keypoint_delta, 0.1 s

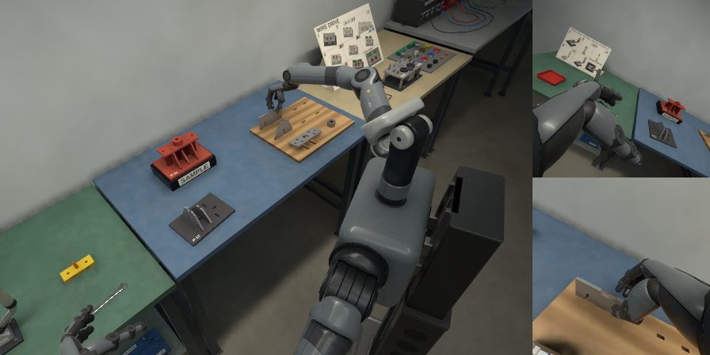R 0 877 1332, -18 97 -18, -69 1 72, 25, tips 17 26 124, 25 67 125, 6 67 125, -13 40 66. L -323 647 272, 27 50 82, 96 -9 -26, 96, tips 17 13 122, 29 -106 123, 6 -107 125, -18 -107 121. Base. Camera 954, -3 70 71, 100 4 0

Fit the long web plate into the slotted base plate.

R500517500493500506502499496t500504500i500495500m500495500r500501499 L500500500 B500500500
